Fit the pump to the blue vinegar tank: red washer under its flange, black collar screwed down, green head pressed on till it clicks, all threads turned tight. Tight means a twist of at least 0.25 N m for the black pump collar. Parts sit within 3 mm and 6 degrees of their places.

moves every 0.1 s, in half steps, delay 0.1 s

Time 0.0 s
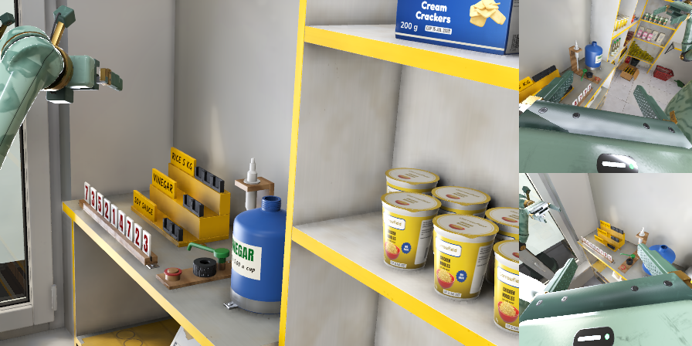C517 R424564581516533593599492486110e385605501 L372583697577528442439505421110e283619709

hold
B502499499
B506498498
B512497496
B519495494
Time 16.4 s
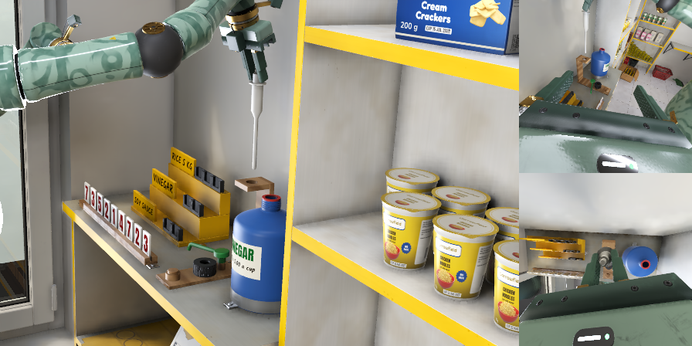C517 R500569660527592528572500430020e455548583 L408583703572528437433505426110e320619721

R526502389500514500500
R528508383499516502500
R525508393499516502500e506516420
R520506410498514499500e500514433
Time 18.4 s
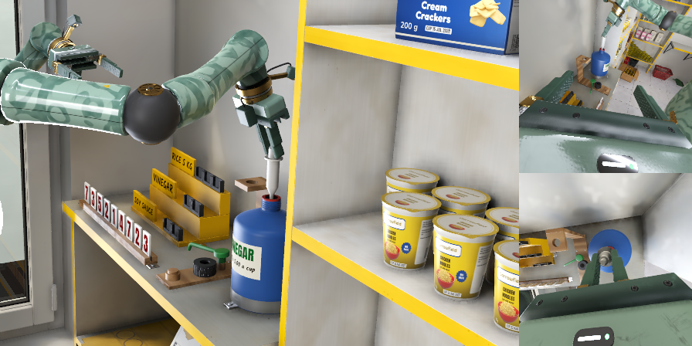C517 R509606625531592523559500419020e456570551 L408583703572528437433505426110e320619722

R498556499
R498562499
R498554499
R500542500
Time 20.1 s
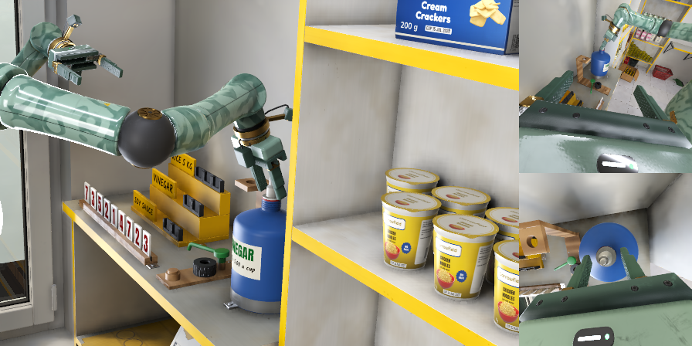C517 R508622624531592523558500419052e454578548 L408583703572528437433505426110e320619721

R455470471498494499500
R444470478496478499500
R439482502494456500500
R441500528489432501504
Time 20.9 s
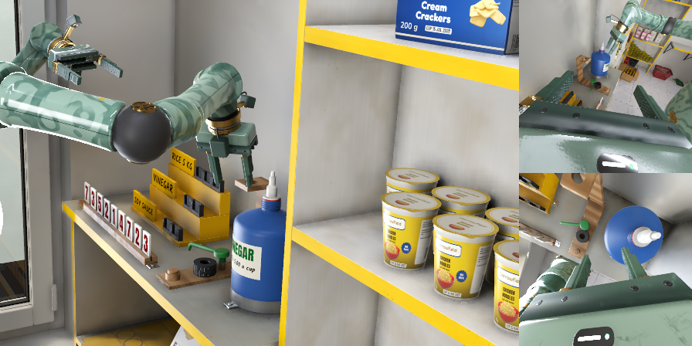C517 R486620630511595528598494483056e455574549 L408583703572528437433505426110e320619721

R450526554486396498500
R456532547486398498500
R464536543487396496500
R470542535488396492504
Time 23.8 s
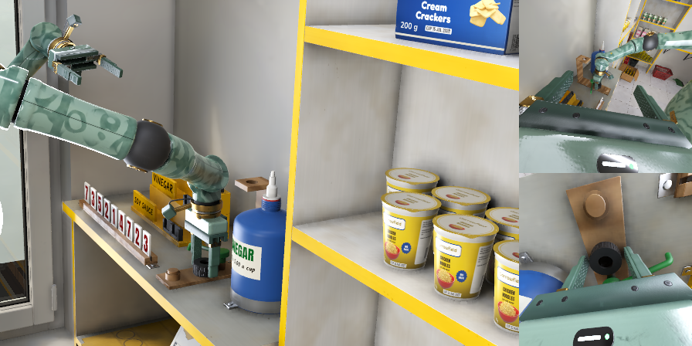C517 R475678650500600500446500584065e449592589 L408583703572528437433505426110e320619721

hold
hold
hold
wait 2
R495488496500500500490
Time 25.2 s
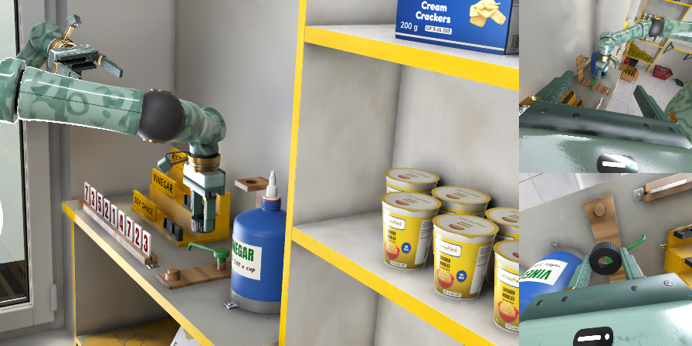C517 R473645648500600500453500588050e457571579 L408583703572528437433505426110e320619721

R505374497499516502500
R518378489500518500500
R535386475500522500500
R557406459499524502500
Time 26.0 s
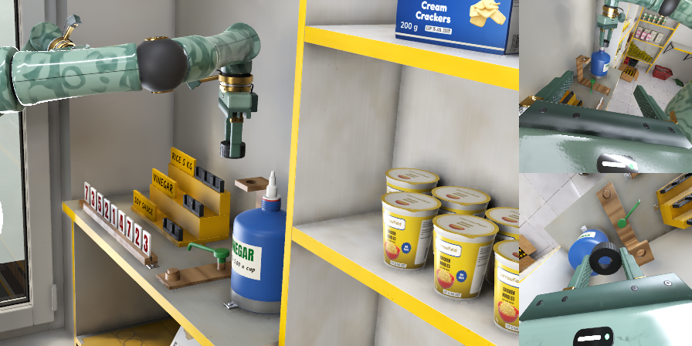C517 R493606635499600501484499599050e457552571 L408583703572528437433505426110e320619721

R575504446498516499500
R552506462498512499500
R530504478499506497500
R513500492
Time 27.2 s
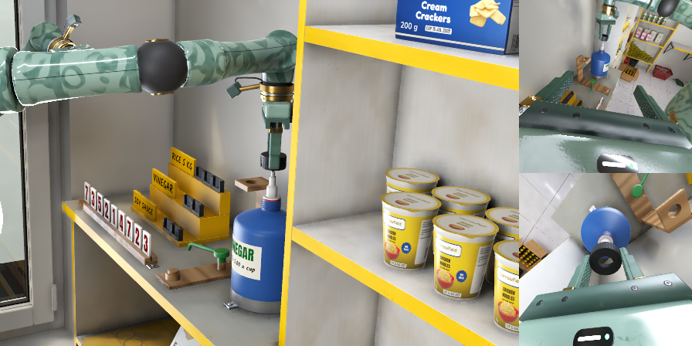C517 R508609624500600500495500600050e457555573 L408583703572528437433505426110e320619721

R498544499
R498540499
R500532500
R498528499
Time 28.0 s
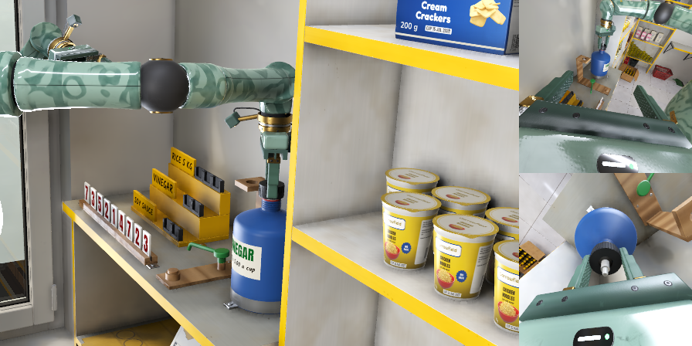C517 R508624624500600500495500600050e458562572 L408583703572528437433505426110e320619721

R500510500
R498504499
hold
hold
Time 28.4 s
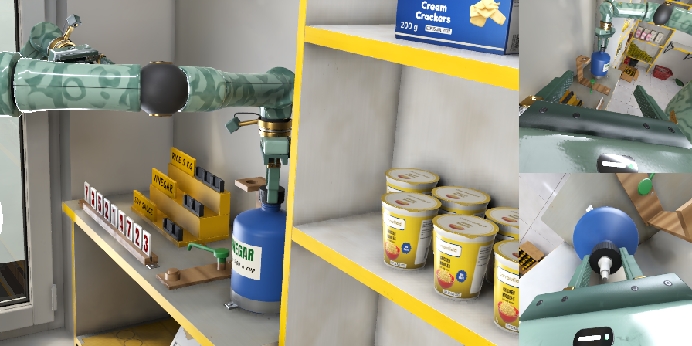C517 R508625624500600500495500600050e458563573 L408583703572528437433505426110e320619721

R498504499500526500500
R500504500500554500500
R500504500500582500500
R500504500500602500500e500516500
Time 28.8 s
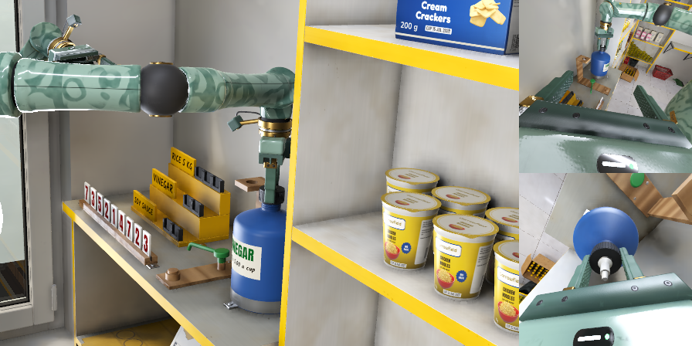C517 R508625624500600500530500595050e458563573 L408583703572528437433505426110e320619721

R500504500500612500500
R500504500501614498500
R500504500501612498500
R500504500501612498500
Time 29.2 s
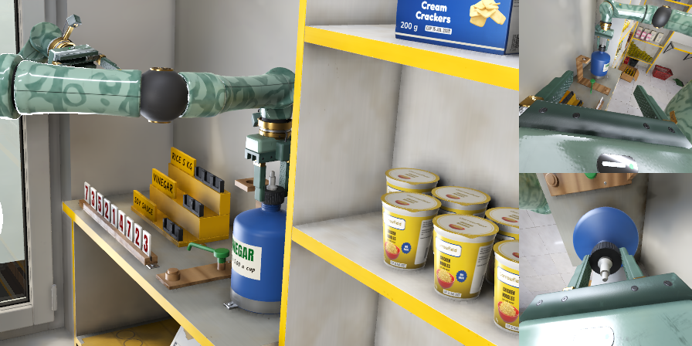C517 R508625624500600500590500543050e458566573 L408583703572528437433505426110e320619721

R500504500501612498500
R500504500501614498500
R500504500498614499500
R500504500498614499500
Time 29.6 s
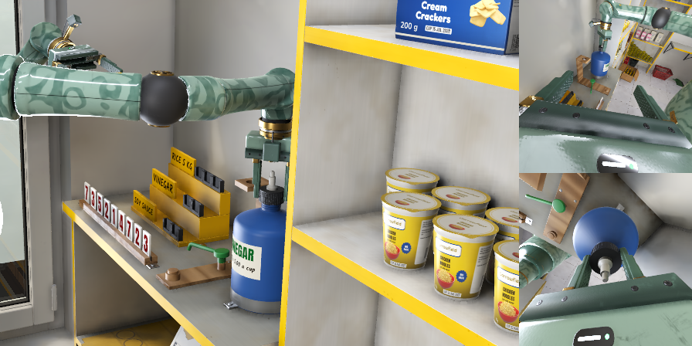C517 R508625624499600500592501462050e458567573 L408583703572528437433505426110e320619721

R500504500499614497500
R501504498498614499500
R501506498498612499500e497520501
R501506498498612499500
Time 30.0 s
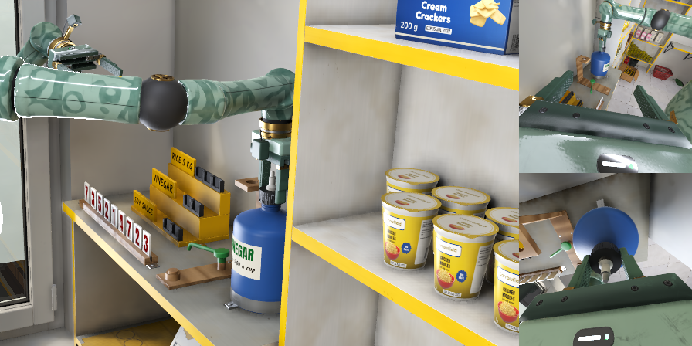C517 R509625624500600501533501406050e457570573 L408583703572528437433505426110e320619721

R501506498498612499500
R501506498498614499500
R501506498498614499500
R499506497497612501500
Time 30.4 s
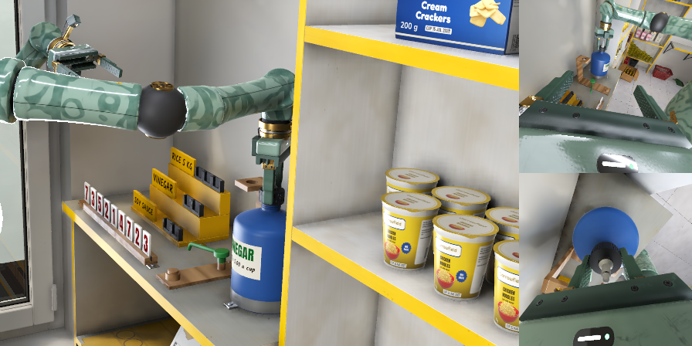C517 R509626624500600501453501412050e457573573 L408583703572528437433505426110e320619721

R499506497497614501500
R499506497497610501500
R499506497497592501500
R499506497497566501512
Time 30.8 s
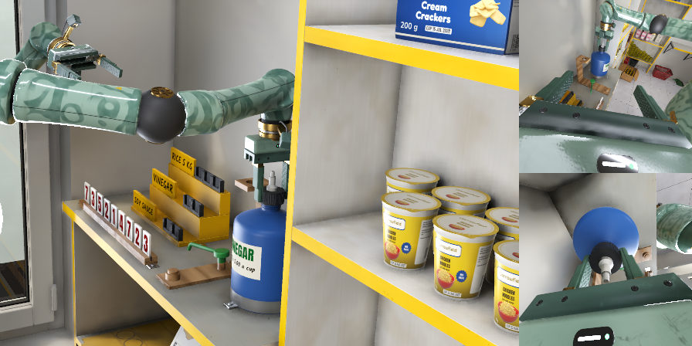C517 R509626624501600501405501469050e457575573 L408583703572528437433505426110e320619721

R501506498497514501500
R500500500499462502500
R498496499499422502500
R498496499500400500500
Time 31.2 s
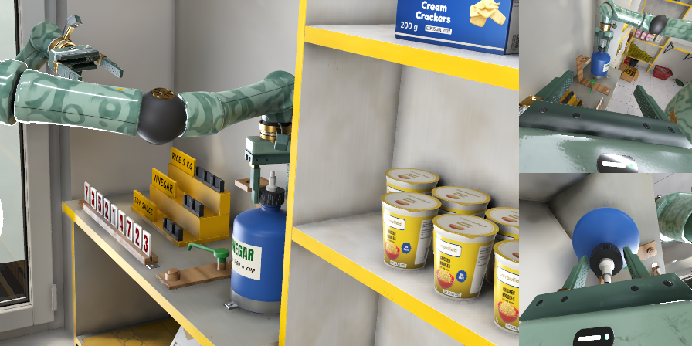C517 R509626624500600500412500452062e457574573 L408583703572528437433505426110e320619721

R500498500500390500500
R500500500500388500500
R500500500502388501500
R500498500502388501500
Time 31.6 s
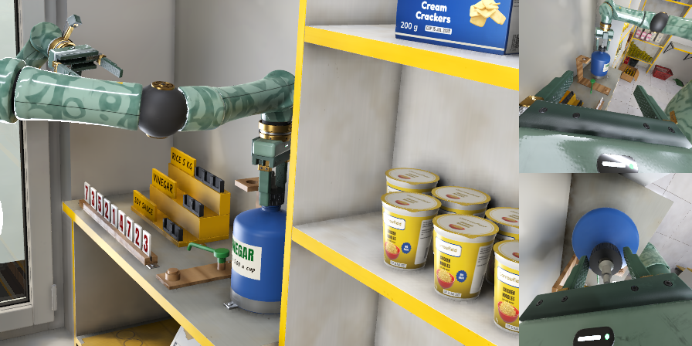C517 R509627624500600500476500403062e457571573 L408583703572528437433505426110e320619721

R500498500500388500500
R497500501500390500500
R499498502500390500500
R498498499500388500500
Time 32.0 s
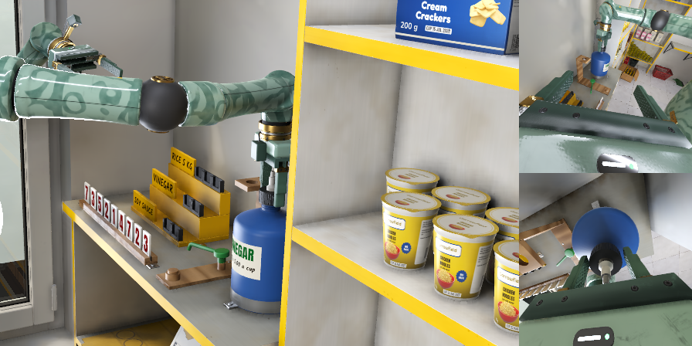C517 R509626624500600500555500417062e458569573 L408583703572528437433505426110e320619721

R498498499500388500500
R498498499500388500500
R497500501500388500500
R498500499499388502500
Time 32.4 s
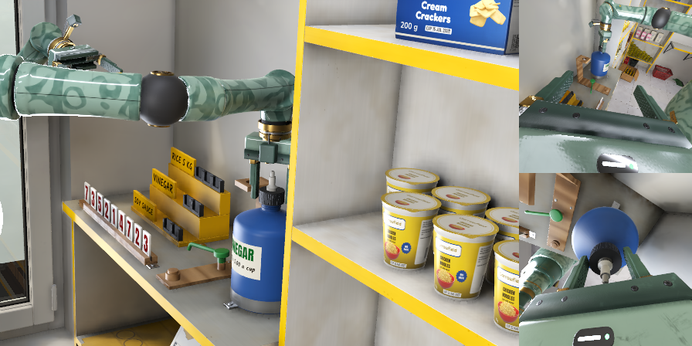C517 R508627624500600500599500485062e458567573 L408583703572528437433505426110e320619721

R498498499499388502500
R498498499500390500500
R498498499502390501500
R501498498501388503500
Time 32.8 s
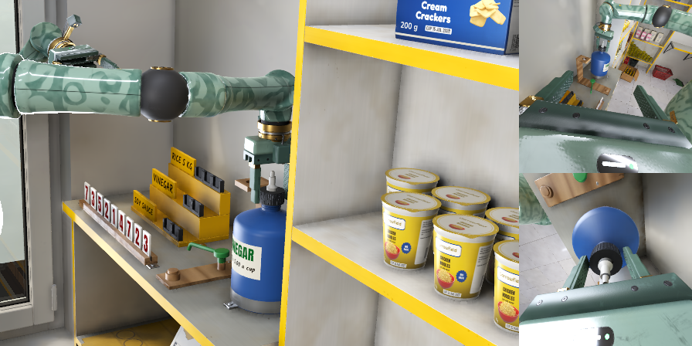C517 R508626624500600500578500563062e458565573 L408583703572528437433505426110e320619721

R501498498500388500500
R498500499500392500500
R498500499500410500500
R500498500500436500480
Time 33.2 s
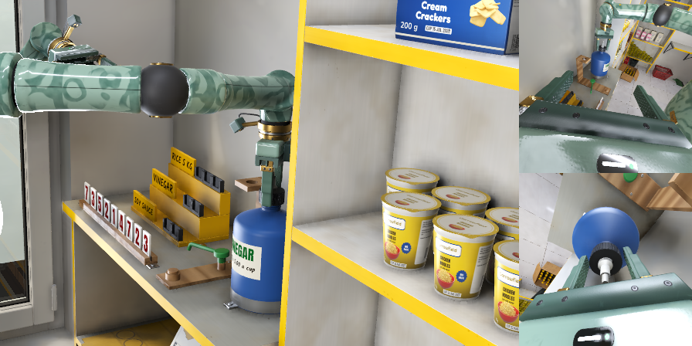C517 R508627624500600500512500599062e458563573 L408583703572528437433505426110e320619721

R498498499500488500500
R498500499500538500500
R500500500500578500500
R500500500500602500492
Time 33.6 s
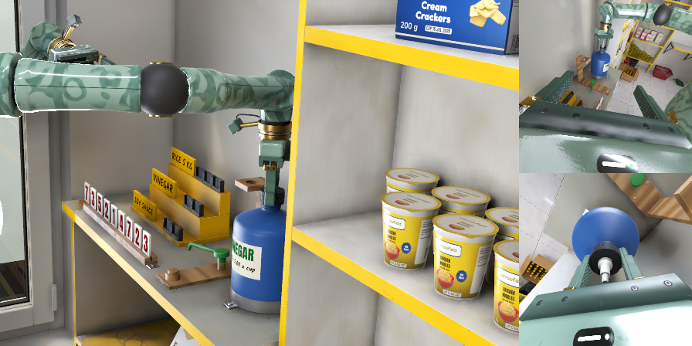C517 R508627624500600500530500595049e458563573 L408583703572528437433505426110e320619721

R500500500500612500500e500514500
R500500500500612500500
R500500500500612500500
R500500500500612500500
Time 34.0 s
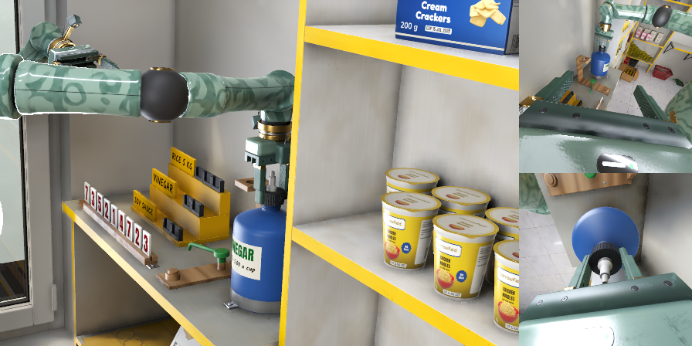C517 R508627624500600500591500542049e458566573 L408583703572528437433505426110e320619722

R500500500500612500500
R500500500500612500500
R500500500500612500500
R500500500498612499500
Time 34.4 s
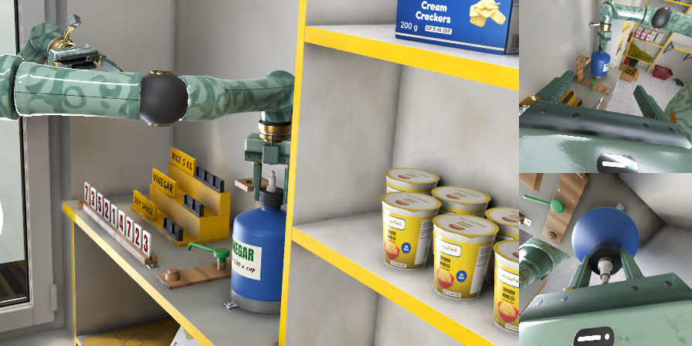C517 R508627624500600500592500461049e458567573 L408583703572528437433505426110e320619721

R500500500500612500500
R501500498500612500500
R501500498498612499500
R501500498498612499500
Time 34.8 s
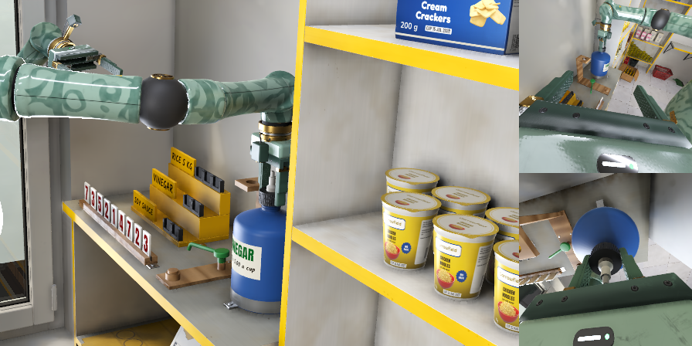C517 R509627624500600500533500406049e458569573 L408583703572528437433505426110e320619722

R501500498498612499500e497518503
R501500498498612499500
R501502498498612499500
R501502498498612499500
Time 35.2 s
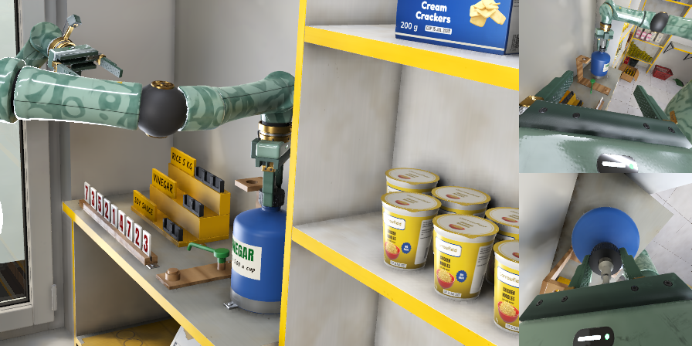C517 R509627624500600500452500412049e457572573 L408583703572528437433505426110e320619721

R501502498498612499500
R501502498500608500500
R501502498500590500500
R501502498498568499500
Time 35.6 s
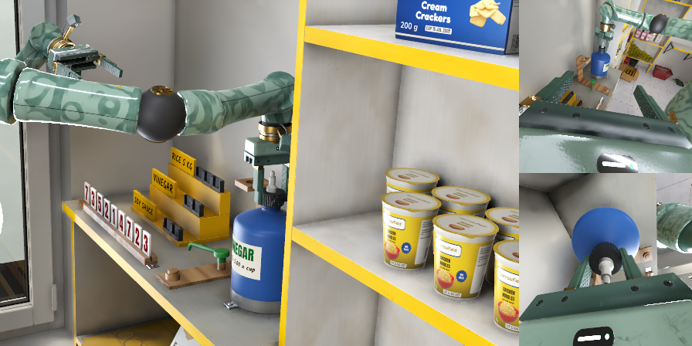C517 R509627624500600500405500470049e457574573 L408583703572528437433505426110e320619721

R501500498500538500500
hold
hold
R501500498500474500513
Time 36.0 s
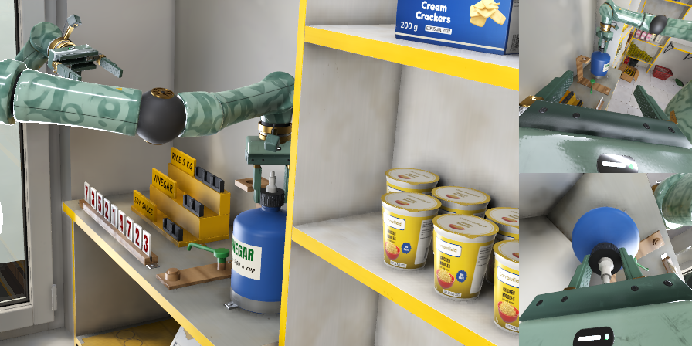C517 R508627624500600500401500486049e457575573 L408583703572528437433505426110e320619721

R501500498500446500500
R500500500499418502500
R498500499499398502500
R499498502500390500500
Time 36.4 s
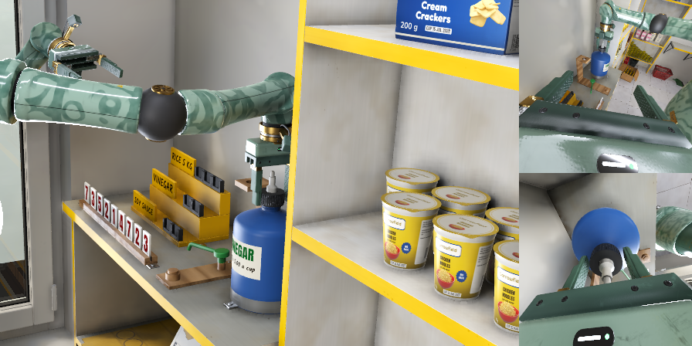C517 R509627624499600500424499435062e457573573 L408583703572528437433505426110e320619721

R500498500500390500500
R500498500500388500500
R500498500502388501500
R497498501502388501500
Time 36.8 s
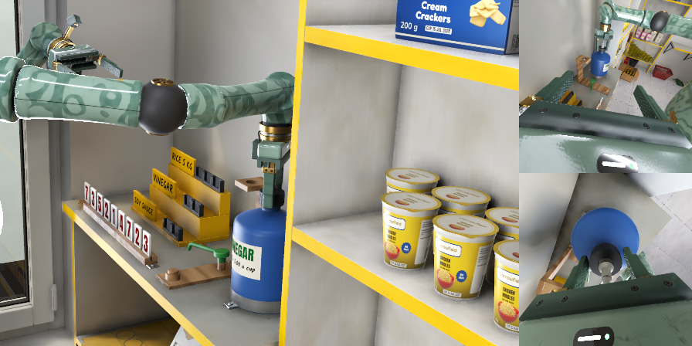C517 R509627624500600500496500400062e457570573 L408583703572528437433505426110e320619721

R497498501500388500500
R500498500500388500500
R500500500500388500500
R498500499502388501500
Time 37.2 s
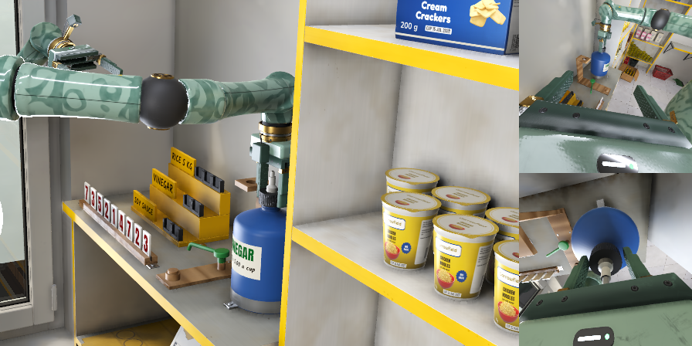C517 R509627624500600500572500430062e458568573 L408583703572528437433505426110e320619721

R498498499502388501500
R498498499500390500500
R497498501500390500500
R497498501500388500500
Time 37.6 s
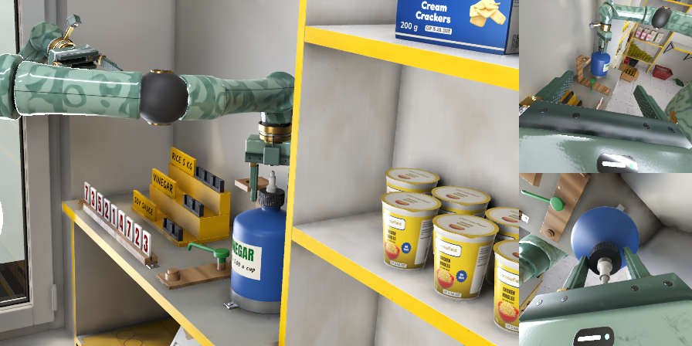C517 R508627624500600500600500506062e458566573 L408583703572528437433505426110e320619721

R498500499500388500500e502500501
R499500497500388500500
R499498497500388500500
R499498497500388500500
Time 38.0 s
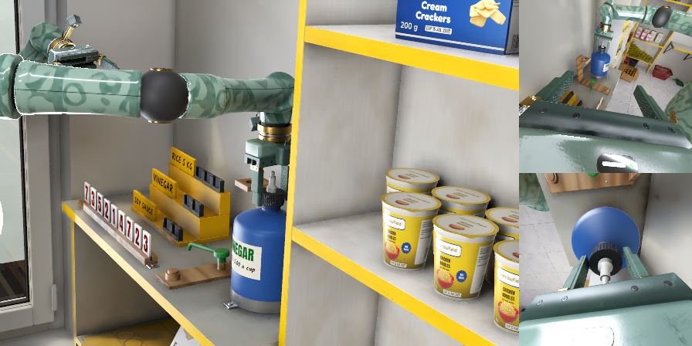C517 R508627624500600500562500578062e458565572 L408583703572528437433505426110e320619721

R498498499499392502500
R500500500499410502500
R500500500500438500480
R500498500500488500500
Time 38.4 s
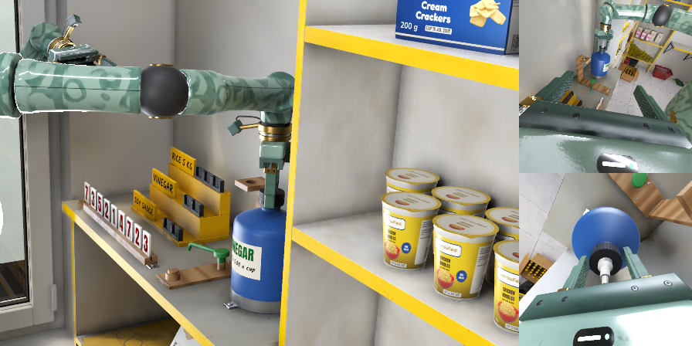C517 R508627624500600500502500600050e458564573 L408583703572528437433505426110e320619721

R498498499500538500500
R498498499500578500500
R498498499500602500500
R500498500501612498500
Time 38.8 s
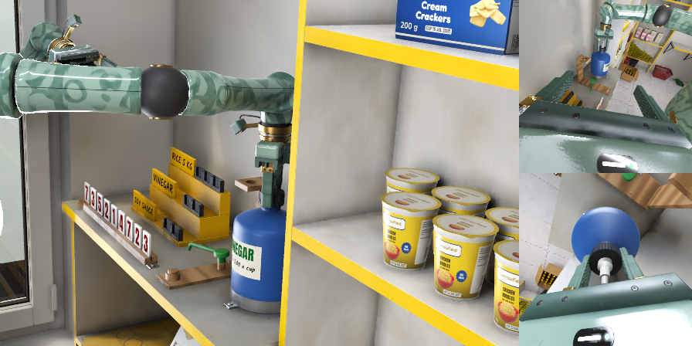C517 R508628624500600500549500587050e458564573 L408583703572528437433505426110e320619721

R500498500500612500500
R500498500500612500500
R500498500498610499500
R500498500498612499500
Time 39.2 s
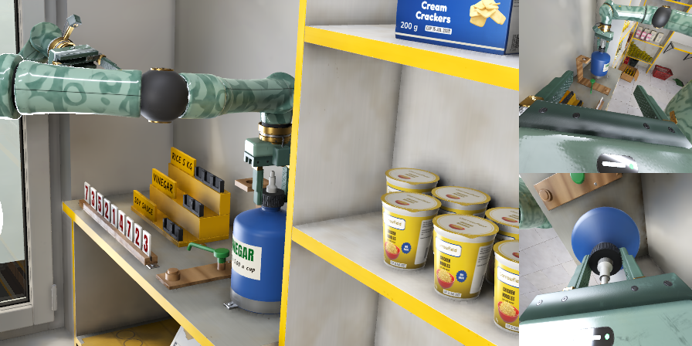C517 R508628624500600500597500522050e458566573 L408583703572528437433505426110e320619721

R500498500498612499500e497514501
R500498500498612499500
R500500500500612500500
R500500500498612499500
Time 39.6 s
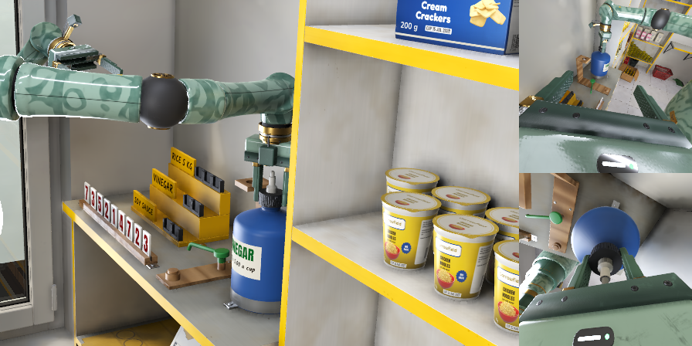C517 R508628624500600500582501443050e458569573 L408583703572528437433505426110e320619721

R503500499498612499500
R503500499499612497500
R501500498498612499500
R501500498498612499500
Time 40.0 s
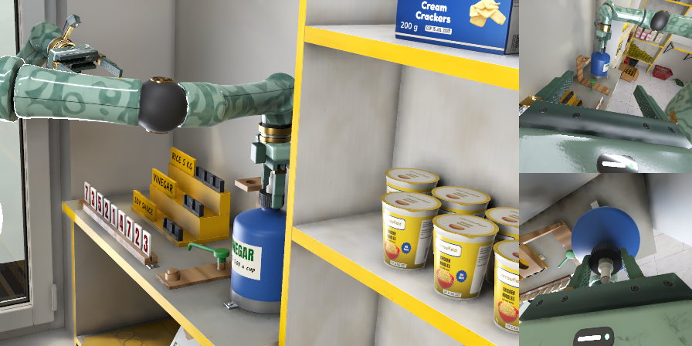C517 R509628624499600501513501401050e457570573 L408583703572528437433505426110e320619721

R501500498498612499500
R501500498498612499500
R501500498498612499500
R501500498498610499500
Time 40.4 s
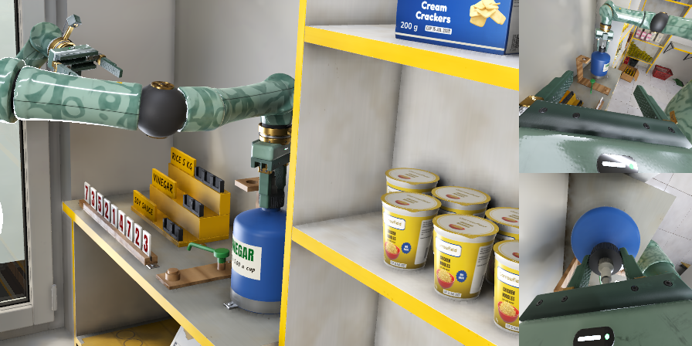C517 R509628624500600501435501424050e457572572 L408583703572528437433505426110e320619721

R501500496498608499500
R501500496497590501500
R501500498497564501512
R501500498497512501500
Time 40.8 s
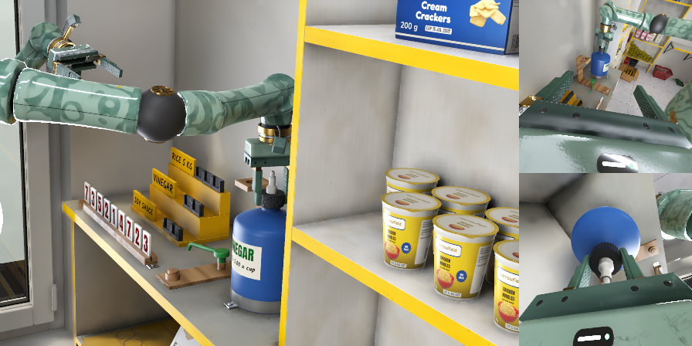C517 R509628624501600500402501480062e457574573 L408583703572528437433505426110e320619721

R499500497499462502500
R498498499500422500500e501498498
R498498499500398500500
R499500502500388500500
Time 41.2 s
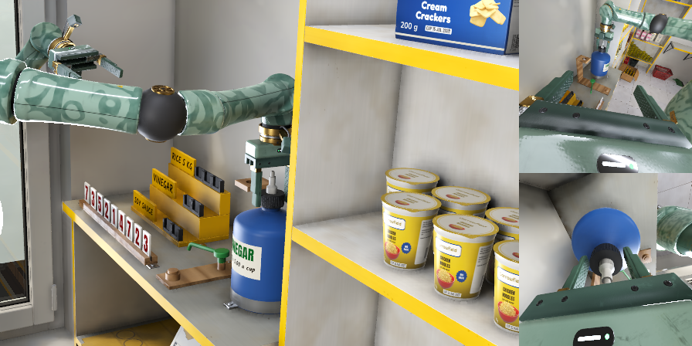C517 R509628624500600500423500436062e457573573 L408583703572528437433505426110e320619721

R500498500500388500500
R500498500500388500500
R500498500500388500500
R497500501500388500500
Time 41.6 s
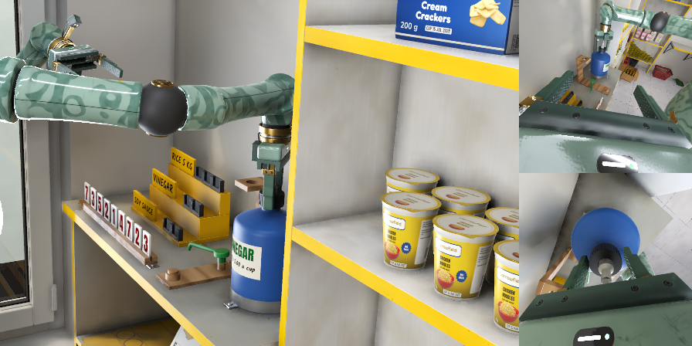C517 R509628624500600500496500400062e457570573 L408583703572528437433505426110e320619721

R497500501500388500500
R500498500500388500500
R500498500499390502500
R498498499499388502500
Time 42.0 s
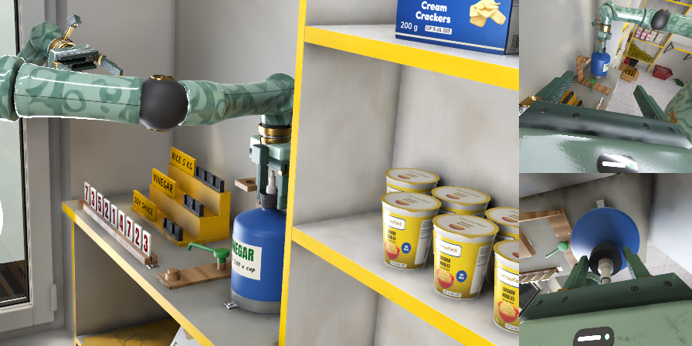C517 R509628624500600500571500430062e458568573 L408583703572528437433505426110e320619721

R498498499502388501500
R498500499502390501500
R498498499500388500500
R498498499500388500500
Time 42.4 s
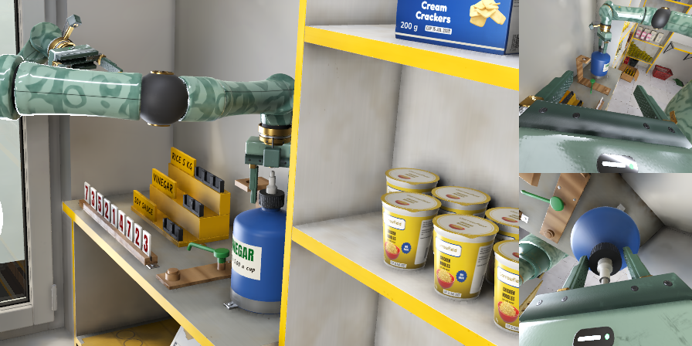C517 R508628624500600500600500506062e458566573 L408583703572528437433505426110e320619721

R498498499500388500500
R498500499500388500500
R498498499500388500500
R501498498500388500500e502502501
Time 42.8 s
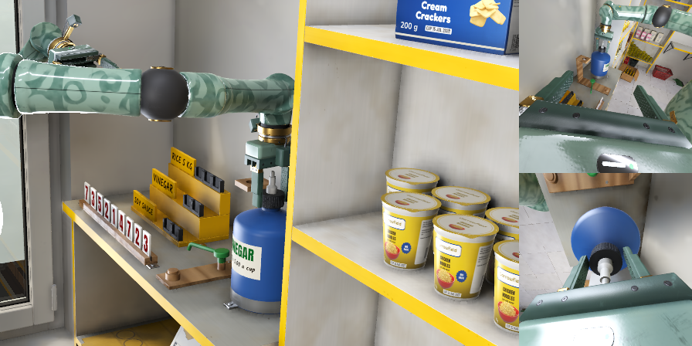C517 R508628624501600500562500578062e458564573 L408583703572528437433505426110e320619721

R499498497499392502500
R499500497499410502500
R500498500500432500500
R498500499500464500500
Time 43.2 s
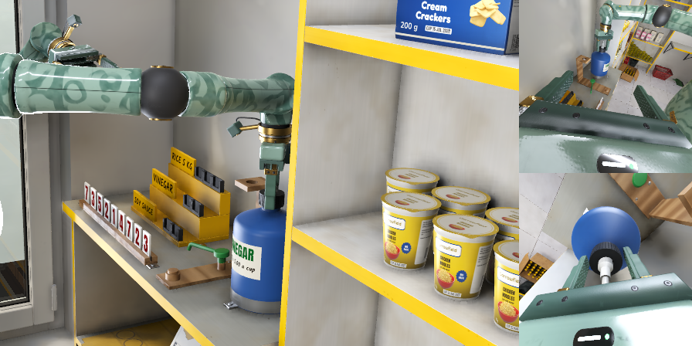C517 R508628624500600500500500600062e458564573 L408583703572528437433505426110e320619722

R498498499500488500500
hold
hold
R500500500500526500480
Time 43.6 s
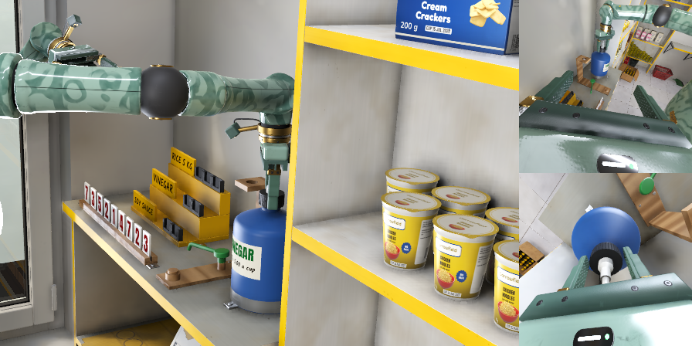C517 R508628624500600500495500600062e458564573 L408583703572528437433505426110e320619722

R500500500500554500500
R499500502500582500500
R500500500500600500500
R500500500500608500500
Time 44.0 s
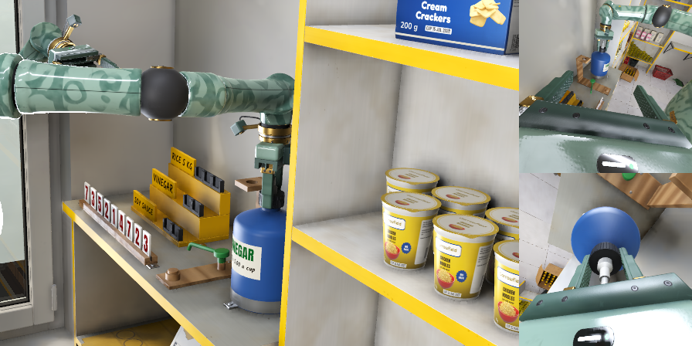C517 R508628624500600500548500587049e458565573 L408583703572528437433505426110e320619722

R500500500501610498492
R500500500501610498500
R500500500500610500500
R500500500500610500500
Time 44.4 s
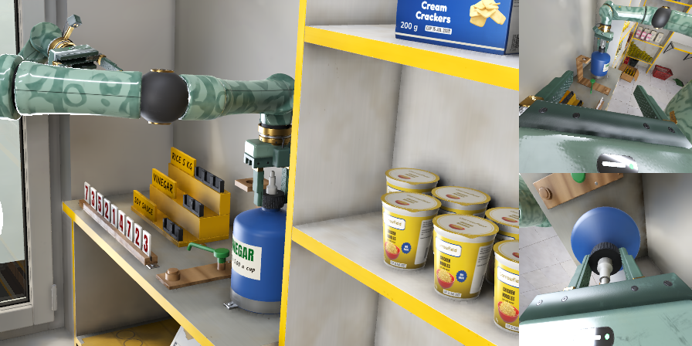C517 R508628624500600500597500524049e458566573 L408583703572528437433505426110e320619722

R500500500498610499500
R502500501498612499500
R502500501498610499500
R503500499498610499500
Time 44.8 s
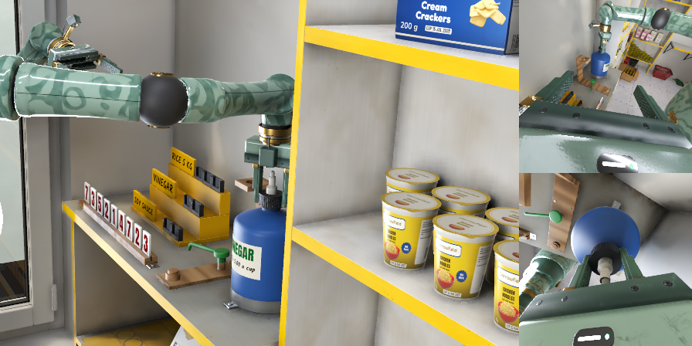C517 R508628624500600500584501446049e458568573 L408583703572528437433505426110e320619722

R503500499498610499500
R503500499498610499500
R503500499498610499500e496516501
R503502499498610499500
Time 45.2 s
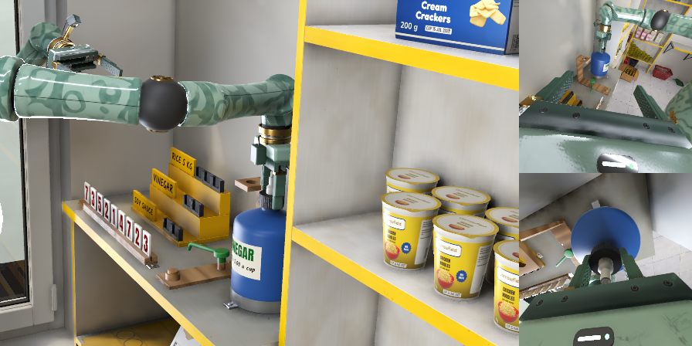C517 R509628624500600501518501402049e457570573 L408583703572528437433505426110e320619721

R503502499498612499500
R501502498498612499500
R501502496498610499500
R501502496498610499500
